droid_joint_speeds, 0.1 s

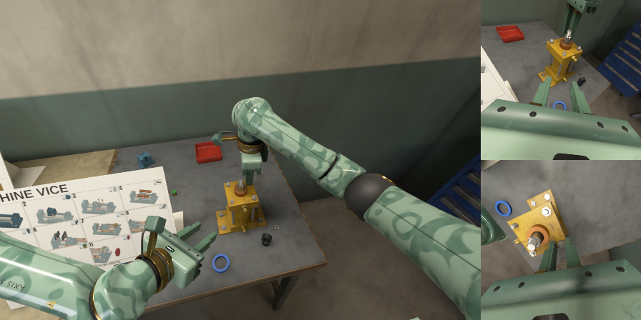R joints 58 18 -49 85 106 -142 -159, 511 -129 169, 0 0 -100, 99 -16 0, 17. L joints 88 32 -129 136 4 -72 -57, 367 15 174, 62 -62 -49, -70 -71 1, 36. Torso joints 400. Base. Head -13 44. Camera 127 -18 621, 71 -16 -69, -22 -98 0

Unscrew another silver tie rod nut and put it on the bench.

[0.00, -0.01, 0.00, -0.02, -0.01, 0.00, -0.01, 0.75, 0.00, 0.01, -0.01, -0.01, -0.01, 0.02, 0.00, 0.67, 0.000, 0.000, 0.000, 0.00, 0.00, 0.00]
